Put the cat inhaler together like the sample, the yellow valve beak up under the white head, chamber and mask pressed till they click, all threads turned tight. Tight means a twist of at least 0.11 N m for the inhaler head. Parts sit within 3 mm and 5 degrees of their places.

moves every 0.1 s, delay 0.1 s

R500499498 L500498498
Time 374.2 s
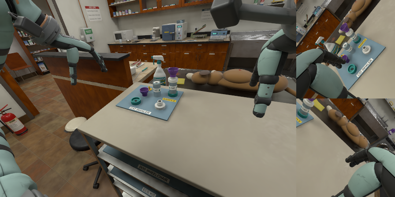C533 R541531295500600500556500583081t513490603i518589604m503590605e584493225 L452528333500600500444500417081t513510603i518411604m503410605e388536301

R500495498e498495498 L500495497
R499486497501500500500e494485494 L499487496501500500500e499489498
R499478496e492476491 L499479496e498481496
R499477496e492474492 L499476496e497476495
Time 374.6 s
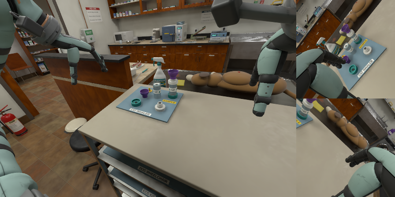C532 R542530296500600500557500582081t513490603i518589604m503590605e583492224 L453528334500600500443501418081t513510603i518411604m503410605e389536302

R500480498e494476495 L500479498e497476495
R502488500e496483498 L501486500e498483497
R503496502499500500500e498493500 L502495502
L502500502499500500500
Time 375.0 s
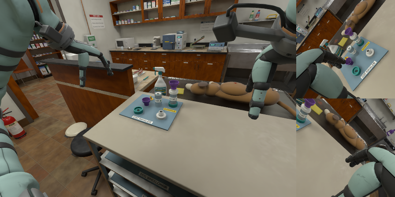C530 R545533301500600500557500582081t513490603i518589604m503590605e583492227 L456531339500600500443500418081t513510603i518411604m503410605e391537306

hold
hold
L500497496
B500501501
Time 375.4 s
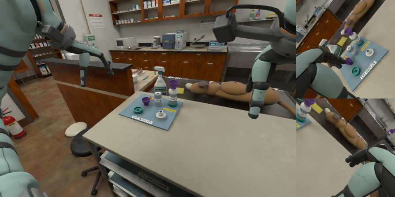C531 R545533300500600499557500582081t513490603i518589604m503590605e583492226 L456531339500600499443500418081t513510603i518411604m503410605e390536305

B502509504
R500499499 B504522508
B507536514
B509547519
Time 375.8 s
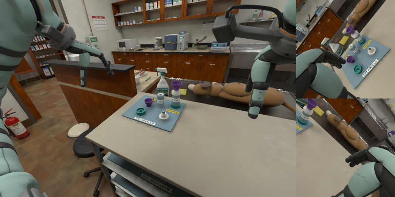C530 R544533301499600500557500582081t513490603i518589604m503590605e580492229 L456530339499600500443500418081t513510603i518411604m503410605e388537308

B510554521
B510557522
B510555522
B509549520
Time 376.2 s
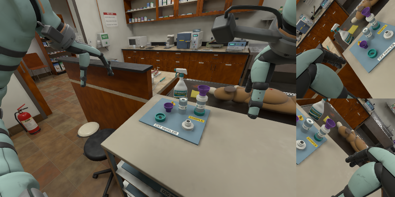C531 R545533300500600499557500582081t513490603i518589604m503590605e584492225 L456531338501600499443500418081t513510603i518411604m503410605e392536304

B507539515
B505526510
B502511505
hold
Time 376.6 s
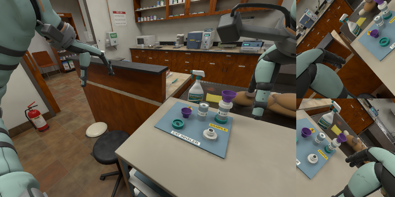C531 R546533300500600499557500582081t513490603i518589604m503590605e586492223 L457531338501600499443500418081t513510603i518411604m503410605e393535303

hold
hold
hold
hold
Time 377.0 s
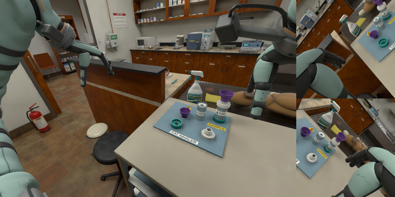C530 R545533301500600500557500582081t513490603i518589604m503590605e582492227 L456530339500600500443500418081t513510603i518411604m503410605e390536306

hold
hold
hold
L502497496
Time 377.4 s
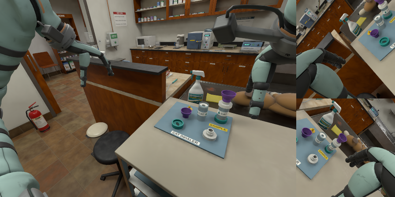C531 R545533300500600499557500582081t513490603i518589604m503590605e583492226 L456531338500600499443500418081t513510603i518411604m503410605e391536305

R500499498 L500498500500499499500
L499498505500498495500
L499498512500496491500
L500497519499493486500e499516506
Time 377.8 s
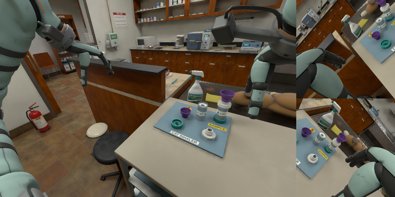C531 R545533301500600500557500582081t513490603i518589604m503590605e583492226 L456530343510599499448505415081t513510603i518411604m503410605e390538305

L502496526499491481500e500523509
L505495533500491477500e503526512
L509496541500490474500e507531516
L515496547500490472500e513533521
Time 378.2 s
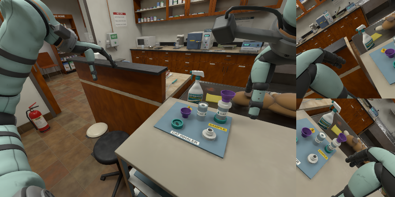C531 R545533301500600500557500582081t513490603i518589604m503590605e583492226 L459529357540592501462517409081t513510603i518411604m503410605e392549311

L524496552501492471500e521535525
L535494555503493471500e531532530
L550494554504495474500e541529533
L565496548504498479500e552521535
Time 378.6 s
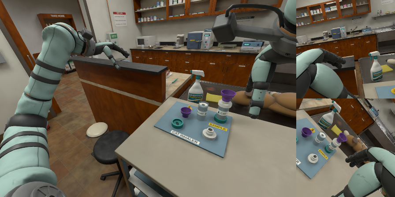C531 R545533300500600500557500582081t513490603i518589604m503590605e583492226 L475526381573568507481530407081t513510603i518411604m503410605e405561323

L580506539501502487500
L594519527498506498500
L602533512495510510500
L602542497493512520500e576483517
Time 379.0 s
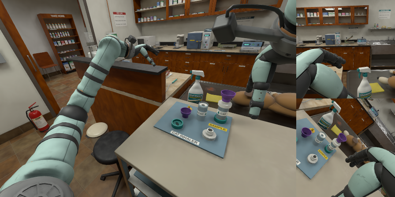C531 R545533300500600500557500582081t513490603i518589604m503590605e583492225 L514535394575566497474527407081t513510603i518411604m503410605e434563336

L594543483495512526500e572473509
L579536474499511529500e567471500
L562525471504510530500e562469493
L547514473507508529500e558465488
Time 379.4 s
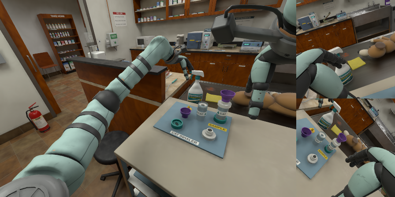C531 R544533300500600499557500582081t513490603i518589604m503590605e582492225 L548553385540590485451508413081t513510603i518411604m503410605e462550337

L534505477508506526500e548467483
L523498482509504521500e540472483
L514494486509502517500e531478484
L508492490508501512500e521483487
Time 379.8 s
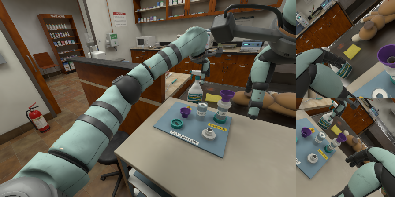C531 R544533300500600500557500582081t513490603i518589604m503590605e582492226 L558554378507600495444500417081t513510603i518411604m503410605e479538331

L504493494505500508500
hold
L500498498501500501500
hold
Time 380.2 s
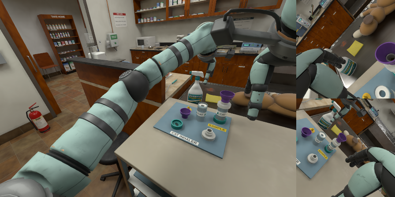C531 R544533301500600500557500582081t513490603i518589604m503590605e582492226 L559553378500600500444500417081t513510603i518411604m503410605e483535329

hold
hold
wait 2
L498498497
L497497496
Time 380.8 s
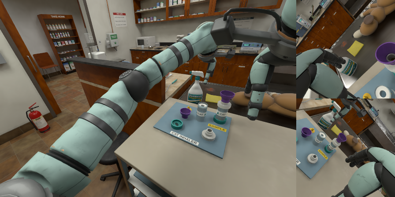C531 R544533300500600500557500582081t513490603i518589604m503590605e582492226 L559553377500600500444500417081t513510603i518411604m503410605e483535329

hold
hold
L500501498m500501500
L500510498500498500500t500494501i500506501m500506500
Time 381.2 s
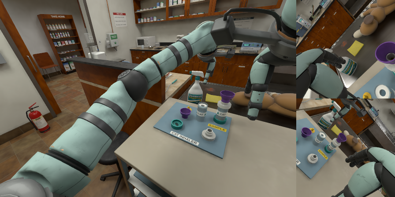C531 R544533300500600500557500582081t513490603i518589604m503590605e582492226 L559553377500600500444500417081t513510603i518411604m503411605e482535329

L500520499500497500500t500489501i500511501m500512500
L500530500500495500500t500486503i500509502m500506500
L500537499500494499500t500498500i500501500m500501500
L499537499500495499500t500498500i500502500m500503500
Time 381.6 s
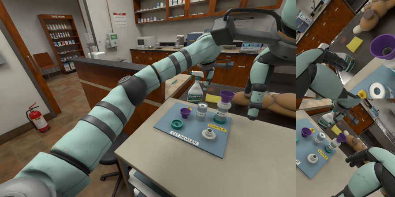C531 R544533300500600500557500582081t513490603i518589604m503590605e582492226 L559566377500600500450500414067t513499606i518420606m504419605e480542332

L499533499500495500500t500486500i500510500m500507500
L500524498500496500500t500501499i500500499m500502500
L500515498500498500500t500496500i500502500m500502500
L499507498500499500500t500506499i500496499m500499500
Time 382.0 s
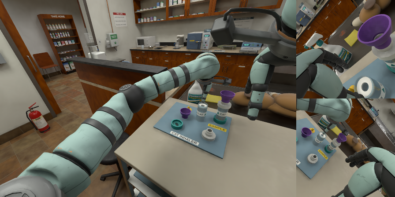C531 R544533300500600500557500582081t513490603i518589604m503590605e582492226 L559578377500600500455500411060t513496605i518424606m504422605e479548333

Li500499500
hold
hold
L500507499
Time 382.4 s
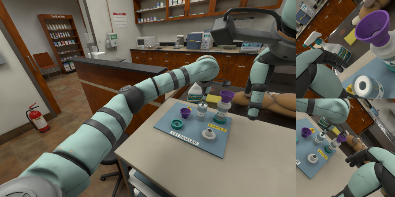C531 R544533300500600500557500582081t513490603i518589604m503590605e582492226 L559578377500600500455500411064t513498605i518422605m504422605e479548333

L501517499
L500522500
L500522499e500509501
L499517499
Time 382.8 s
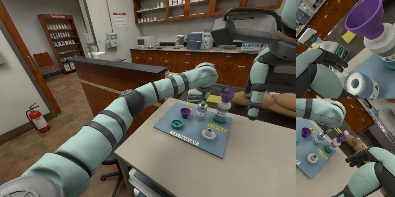C531 R544533300500600500557500582081t513490603i518589604m503590605e582492226 L560588377500600500455500411064t513499605i518422606m504422605e478552333

L499510499
L499504498
hold
hold
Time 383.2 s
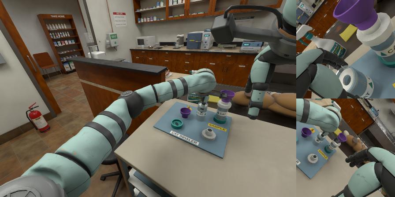C531 R544533300500600500557500582081t513490603i518589604m503590605e582492226 L559591377500600500455500411064t513499605i518422606m504422605e477554333

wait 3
L500498499
hold
L500498499
hold
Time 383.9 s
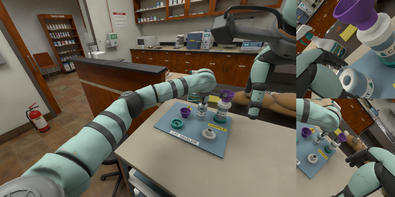C531 R544533300500600500557500582081t513490603i518589604m503590605e582492226 L560591377500600500455500411064t513499605i518422606m504422605e478554333

hold
L499499499t500497500i500502500m500503500
Lt500492500i500508500m500508500
Lt500488500i500511500m500512500
L500499498t500489500i500511500m500512500
Lt500489500i500511500m500512500
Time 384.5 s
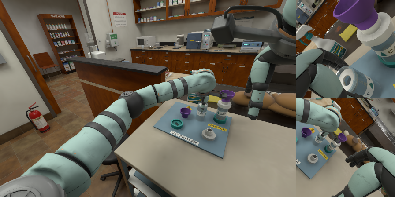C531 R544533300500600500557500582081t513490603i518589604m503590605e582492226 L560591378500600500455500411047t513490605i518431606m504431605e478554333

Lt500494500i500511500m500507500
L499497499t501487498i500508499m500503499
L499489499499500501500t502470492i499515496m500506497
L499478499498500501500t504459485i499523493m500511496
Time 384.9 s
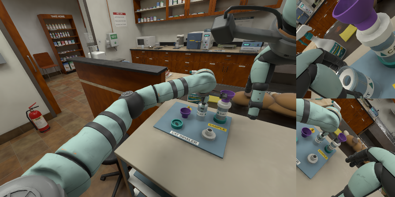C531 R544533300500600500557500582081t513490603i518589604m503590605e582492226 L560589377500600499455499411039t513488605i518435606m503436605e478553333

L495463498496500502500i499524492m500512496
L489454496494500504500t504461484i499528490m501516495
L476460494493500504500
L464473492493500504500
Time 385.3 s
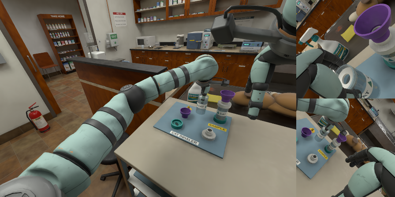C531 R544533300500600500557500582081t513490603i518589604m503590605e582492226 L554573376495599491455490411038t513486604i517435605m503436605e477544333

L456492491493500504500
L453510491492500504500
L457520492492500504500
L465522492493500503500
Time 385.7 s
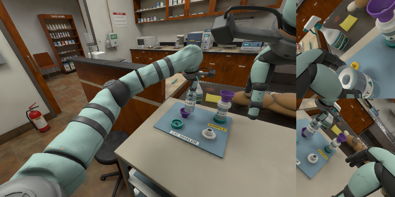C531 R544533300500600500557500582081t513490603i518589604m503590605e582492226 L536575372490598481456478413038t513486604i517436605m503436605e461546337

L476519493495500503500
L486514495497499502500
L493507497498499501500
L498502498499500501500
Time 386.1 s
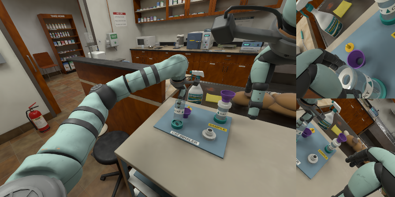C531 R544533300500600500557500582081t513490603i518589604m503590605e582492226 L528582371488596476457473414038t513486604i517436605m503436605e453548338

hold
hold
hold
hold
L499502498
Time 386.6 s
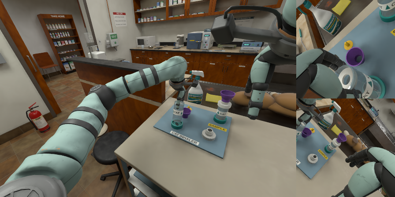C531 R544533300500600500557500582081t513490603i518589604m503590605e582492226 L528582371487596475457472414038t513486604i517436605m503436605e454548338

L499506498500500499500
L500506498
L500505499
L502502502t503460484i500527491
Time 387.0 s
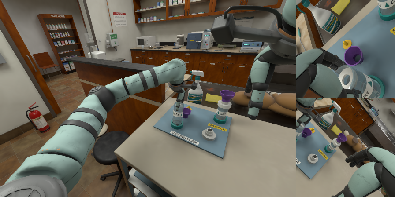C531 R544533300500600500557500582081t513490603i518589604m503590605e582492226 L528586371488596475457473414038t513486604i517436605m503436605e453550338

L503499504502500500500
L500498499507500497500
L496499492513500493500
L494501487516500491500
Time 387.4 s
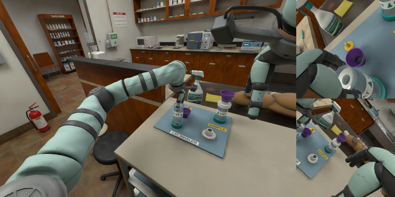C531 R544533300500600500557500582081t513490603i518589604m503590605e582492226 L528586370495599489455488411038t512486604i517436605m503436605e448552338

R499498498 L493503486515500492500
L496501491509500495500
L499499496
hold
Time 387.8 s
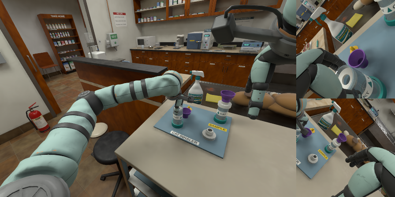C531 R544533300500600500557500582081t513490603i518589604m503590605e583492226 L527587368501600500455501411038t512486604i517436605m503436605e442553338

L501499499
hold
hold
L500502498t504456480i500531489m500517494
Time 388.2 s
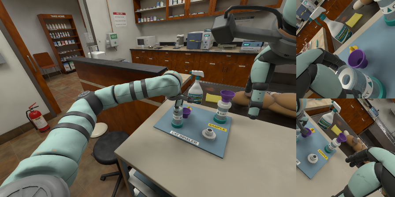C531 R544533300500600500557500582081t513490603i518589604m503590605e582492226 L527587368501600500455500411038t512486604i517436605m503436605e442553338

L500507498t505454479m500518494
L500509498
L500511499m501518494
L500512499
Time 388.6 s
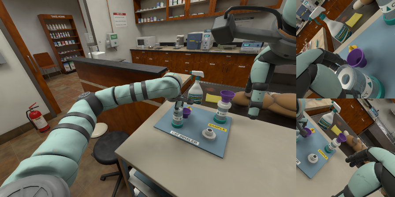C530 R545533301500600500557500582081t513490603i518589604m503590605e583492227 L527589369501600501455501411037t511486604i520436605m503436605e442555339

L500513500
hold
L500512500
hold
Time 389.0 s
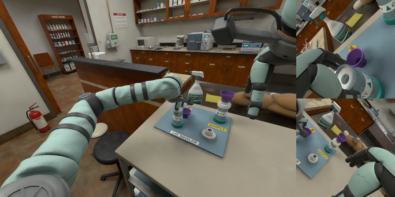C530 R545533301500600500557500582081t513490603i518589604m503590605e583492227 L527589369501600501455501411037t510486604i521436605m503436605e442555339

hold
L500506499
L500500499
L500495499
L499491499
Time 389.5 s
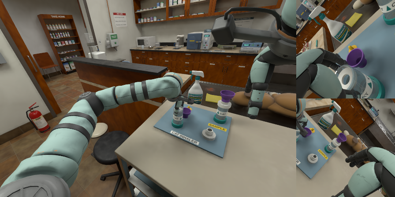C531 R545533301500600499557500582081t513490603i518589604m503590605e582492226 L527588368501600500455500411037t510486604i521437605m504436605e442554338

L499492498
Lt508455480
L500496497
Lt508457481i496529490m500517495
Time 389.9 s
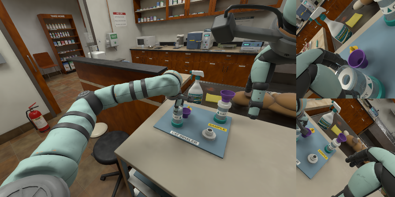C531 R544533300500600500557500582081t513490603i518589604m503590605e582492226 L527587368501600500455500411037t509486604i521437605m504436605e442553338

hold
hold
Lt508458482i496528490
L501499498
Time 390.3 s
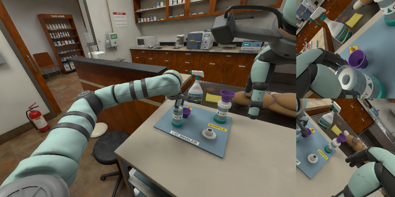C531 R544533300500600500557500582081t513490603i518589604m503590605e582492226 L527587368501600500455500411038t510486604i521437605m504436605e442553338

L501498498501500500500
L500498499t507459483i497527491m500516495
hold
hold
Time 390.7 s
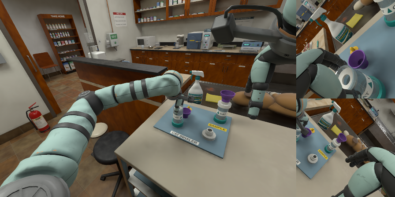C531 R544533300500600500557500582081t513490603i518589604m503590605e582492226 L527587368501600500455501411038t512487604i518436605m503437605e442553338

hold
Lt504458483i500528491
L500499498t502466489i500522494m501512496
L500502498t500488498i499508499m500504499
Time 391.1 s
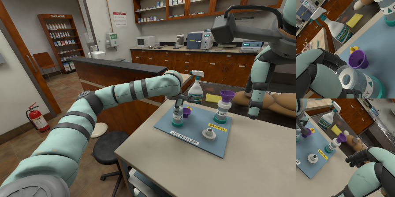C531 R544533300500600500557500582081t513490603i518589604m503590605e582492226 L527587368501600500455501411038t512487604i520436605m503437605e442553338

L500504498t501501500i498499500m499500500
L501503498t501501500i498498500m500499500
L501498499t501501500i499498500m500498500
L500490499t501501500i500498500m500497500
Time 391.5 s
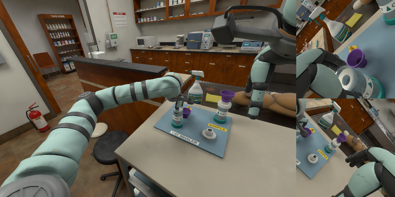C531 R544533300500600500557500582081t513490603i518589604m503590605e582492226 L527588368501600500455501411044t512490605i517434605m502435605e442554338

L501480500t501505499i500495500m500494500
L506472506500498500500t500509499i500490500m500490500
L514468515500495500500t500508500i500489500m501490500
L522473527500494500500t500504501i500494500m501495500
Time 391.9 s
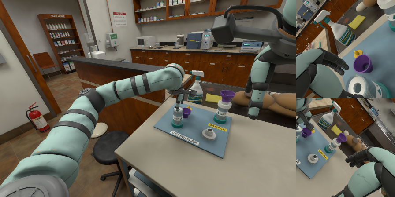C531 R544533300500600500557500582081t513490603i518589604m503590605e583492226 L531577374501600500459500409061t513498604i517423606m503425606e447549338

L529481536500493500500i500499500
L532491540501493500500t500499500i500502500
L532502539502493500500
L528517535502493500500t500499500
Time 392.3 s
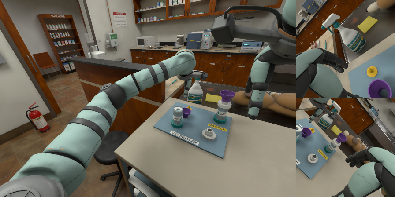C531 R544533300500600500557500582081t513490603i518589604m503590605e582492226 L543574389500600499468499405061t513497605i517424606m503424606e469547336

L523530529502493500500
L515537519502494500500
L507538510502495500500
L502531504501496500500
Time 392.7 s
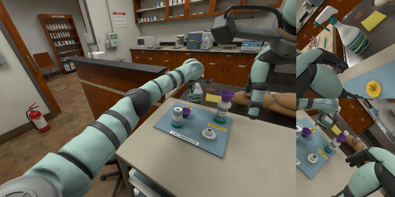C531 R544533300500600500557500582081t513490603i518589604m503590605e582492226 L550589399500600499476499403060t513497605i517425606m503424606e486552330

L500522501501497500500
L499510499
hold
L498499498
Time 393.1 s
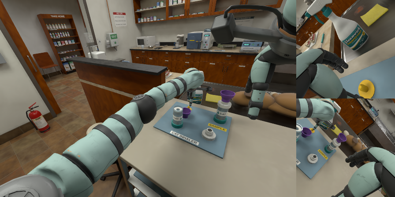C531 R544533300500600500557500582081t513490603i518589604m503590605e582492226 L550596400500600500479500402060t513497605i517425606m503424606e488555329

hold
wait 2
L498498497
L497498496
hold
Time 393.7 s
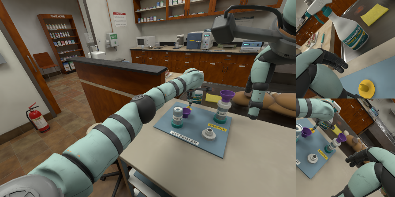C531 R544533300500600500557500582081t513490603i518589604m503590605e582492226 L550596399500600500479500402060t513497605i517425606m503424606e486555329

hold
hold
hold
L499505497500499500500t500497500i500503500m500504500
L498512497t500491500i500509500m500510500
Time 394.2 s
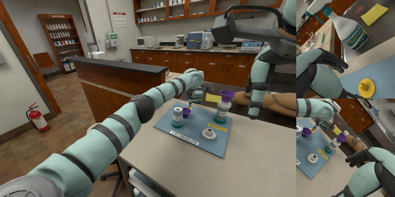C531 R544533300500600500557500582081t513490603i518589604m503590605e582492226 L550596399500600500479500402060t513497605i517425606m503424606e486556329

L498515498t500489500i500511500m500512500
L498516498t500489500i500511500m500512500
L498513498t500490500i500505500m500506500
L499508498t500497500i501506500m500505500
